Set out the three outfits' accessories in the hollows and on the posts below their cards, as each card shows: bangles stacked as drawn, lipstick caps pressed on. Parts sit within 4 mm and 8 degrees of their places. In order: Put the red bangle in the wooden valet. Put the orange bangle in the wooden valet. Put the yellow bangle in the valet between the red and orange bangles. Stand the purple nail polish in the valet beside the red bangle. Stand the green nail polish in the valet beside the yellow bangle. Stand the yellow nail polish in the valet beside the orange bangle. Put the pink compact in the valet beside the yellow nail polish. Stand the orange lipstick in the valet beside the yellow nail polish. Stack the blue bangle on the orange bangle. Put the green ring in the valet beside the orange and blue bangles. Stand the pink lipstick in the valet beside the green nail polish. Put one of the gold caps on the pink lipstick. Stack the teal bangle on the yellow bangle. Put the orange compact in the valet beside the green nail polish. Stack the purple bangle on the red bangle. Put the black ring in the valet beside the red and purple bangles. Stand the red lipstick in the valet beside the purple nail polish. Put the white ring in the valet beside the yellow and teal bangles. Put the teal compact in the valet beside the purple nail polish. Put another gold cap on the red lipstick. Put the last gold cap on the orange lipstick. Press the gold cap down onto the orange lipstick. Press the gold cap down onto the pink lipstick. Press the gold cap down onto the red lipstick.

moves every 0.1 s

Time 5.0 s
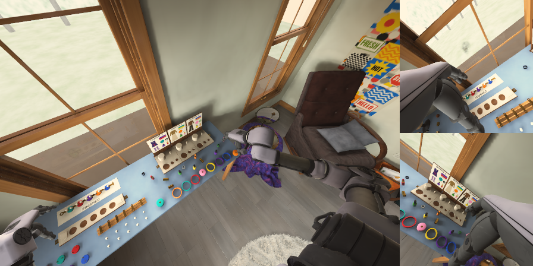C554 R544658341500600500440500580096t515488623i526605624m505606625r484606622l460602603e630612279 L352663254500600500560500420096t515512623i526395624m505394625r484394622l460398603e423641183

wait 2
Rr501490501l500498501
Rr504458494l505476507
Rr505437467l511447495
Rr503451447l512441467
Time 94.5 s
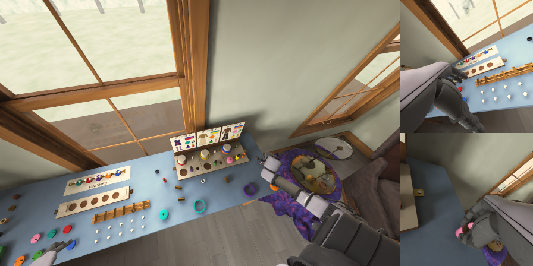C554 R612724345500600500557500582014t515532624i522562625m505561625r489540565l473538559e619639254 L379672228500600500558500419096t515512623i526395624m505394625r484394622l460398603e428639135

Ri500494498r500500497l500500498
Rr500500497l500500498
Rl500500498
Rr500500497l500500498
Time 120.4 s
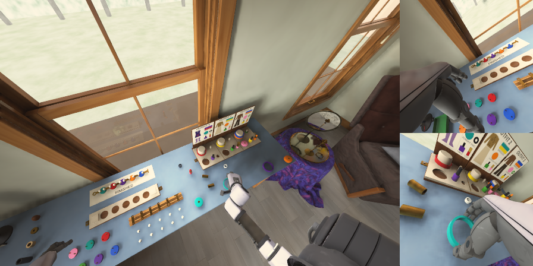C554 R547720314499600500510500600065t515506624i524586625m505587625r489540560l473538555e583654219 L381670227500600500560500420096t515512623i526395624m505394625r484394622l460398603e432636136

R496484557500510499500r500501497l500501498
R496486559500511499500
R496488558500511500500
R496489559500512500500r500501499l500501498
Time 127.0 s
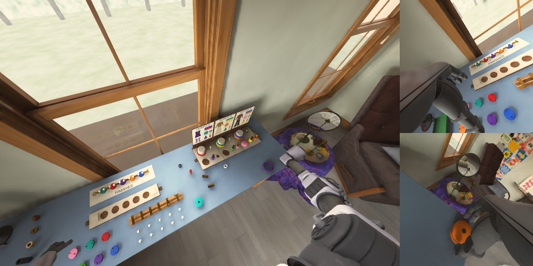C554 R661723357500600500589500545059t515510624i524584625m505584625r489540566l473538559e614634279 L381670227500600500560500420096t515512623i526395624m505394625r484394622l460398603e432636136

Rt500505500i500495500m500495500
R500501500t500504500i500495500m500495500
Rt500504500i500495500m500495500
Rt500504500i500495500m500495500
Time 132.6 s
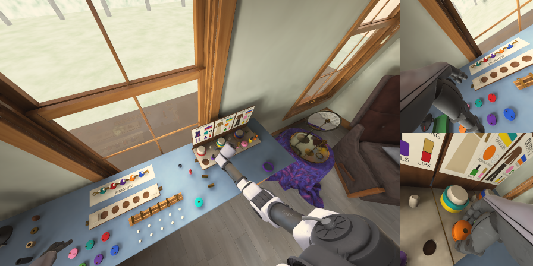C554 R549722369500600500539500592044t515516625i523575625m505575625r488543556l472540551e568654272 L381670227500600500560500420096t515512623i526395624m505394625r484394622l460398603e432636135

R500500501
hold
hold
Rt500509498i500496499m500496499
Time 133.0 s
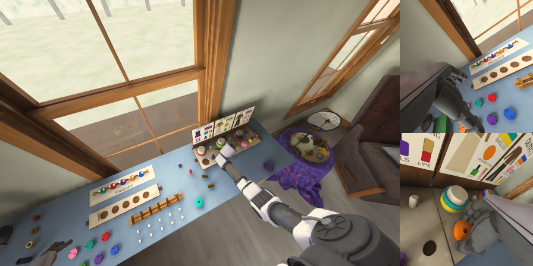C554 R549722369500600500539500592044t515516625i523575625m505575625r488543556l472540551e568654272 L381670227500600500560500420096t515512623i526395624m505394625r484394622l460398603e432636135

R501501500t500503500i500499500m500498500
Rt500499500i500501500m500501500
R500500500
R500499499i500501500m500501500
R500496500
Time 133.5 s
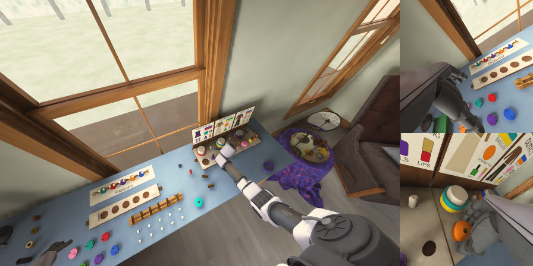C554 R549722369500600500540500592047t515514625i523576625m505577625r488543556l472540551e568654272 L381670227500600500560500420096t515512623i526395624m505394625r484394622l460398603e432636135

R500485500t500498500i500502500m500502500
R500472500t500494500i501506500m500506500r500499502l500499502
R502459499500502500500t500492500i501509500m500509500r500499505l500498505
R506450498500505500500t500491500i501511500m500510500r500499505l501498505
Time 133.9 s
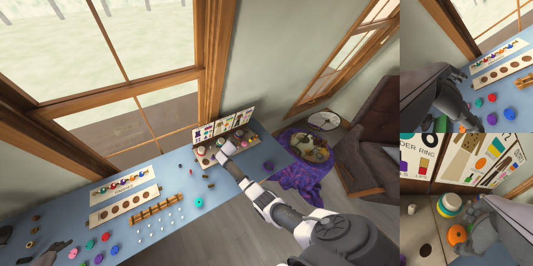C554 R550712369500600500540500591058t515509625i524582625m505583626r488542558l473539553e571654271 L381670227500600500560500420096t515512623i526395624m505394625r484394622l460398603e432636135

R513453496499507500500t500490500i501511500m500510500r500499506l500499505
R520466492499508500500t500491500i501510500m500510500r500499505l500500504
R531484488499510500500r500499504l500500503
R540498484500511499500
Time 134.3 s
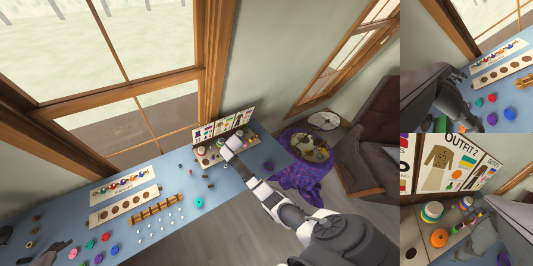C554 R558697366500600500551500586082t515498625i525595626m505595626r489540565l473538559e581653270 L381670227500600500560500420096t515512623i526395624m505394625r484394622l460398603e432636135

R547509482500512500500
R551515481500513500500
R552517481500514500500
R551517480499515500500
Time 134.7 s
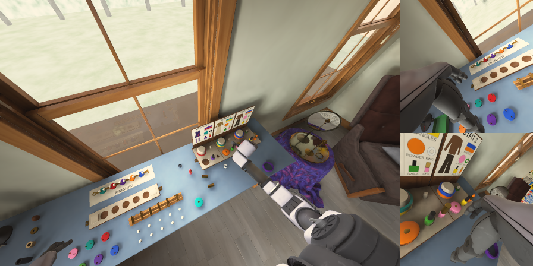C554 R578702359500600500566500575083t515498625i525596626m505596626r489540566l473538559e598649265 L381670227500600500560500420096t515512623i526395624m505394625r484394622l460398603e432636135

R551516480499515500500
R553517480500515499500
R553517480500514499500
R551517480500513500500
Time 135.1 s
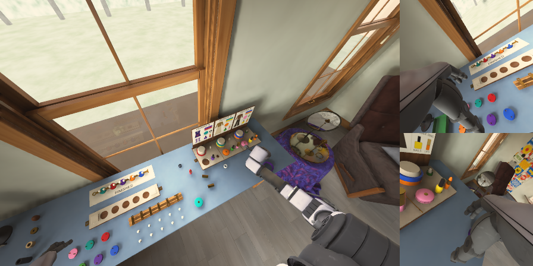C554 R600709350500600500580500560083t515498625i525596626m505596626r489540566l473538559e613642262 L381670227500600500560500420096t515512623i526395624m505394625r484394622l460398603e432636135

R550516481500512500500
R547517482500511500500
R535517487500508500500
R522516491500505500500
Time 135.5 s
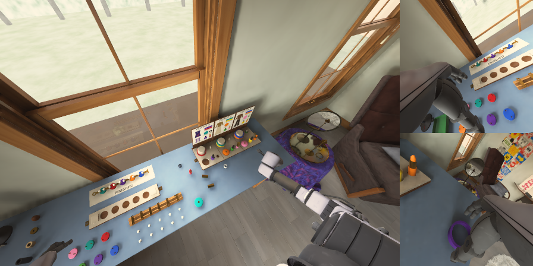C554 R619716343500600500588500547083t515498625i525596626m505596626r489540566l473538559e622635260 L382670227500600500560500420096t515512623i526395624m505394625r484394622l460398603e432636135

R510510496
hold
hold
hold
hold
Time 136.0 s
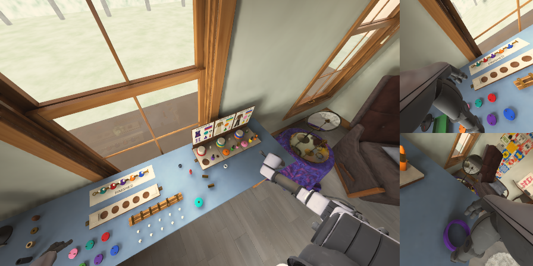C554 R621719342500600500589500545083t515498625i525596626m505596626r489540566l473538559e621636259 L381670227500600500560500420096t515512623i526395624m505394625r484394622l460398603e432636135

hold
R500510500
R500519500t500501500i500499500m500499500
R499518500t500504500i500496500m500495500
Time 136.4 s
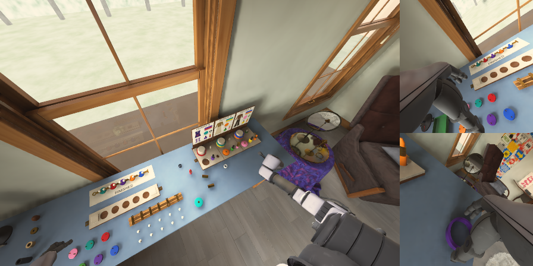C554 R621724342500600500589500545082t515498625i525595626m505596626r489540566l473538559e618638259 L381670227500600500560500420096t515512623i526395624m505394625r484394622l460398603e432636135

R499511500500500499500i500496500
Rt500504500i500496500m500495500
Rt500504500i500496500m500495500
Rt500504500i500496500m500495500
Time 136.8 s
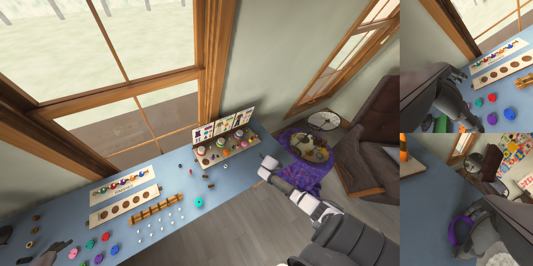C554 R621725342500600500589500545070t515504625i524589626m505589626r489540566l473538559e616641259 L381670227500600500560500420096t515512623i526395624m505394625r484394622l460398603e432636136

Rt500504500i500496500m500495500
Rt500499500i500496500m500499500
Ri500495500
Rt500501500i500501500
Rt500507500i500499500m500497499l500500499
